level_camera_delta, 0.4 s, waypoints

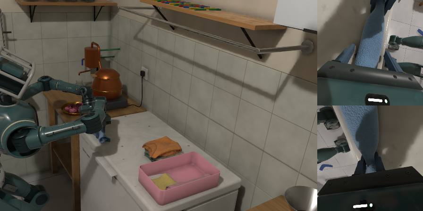R -267 908 1655, 0 100 1, 84 0 55, 23. L -333 899 1765, 26 86 -43, -85 -1 -52, 86. Base. Camera 927, 3 39 92, 100 -8 0

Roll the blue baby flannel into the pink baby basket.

R500500500500500500498 L501508499501500499500 B500500500
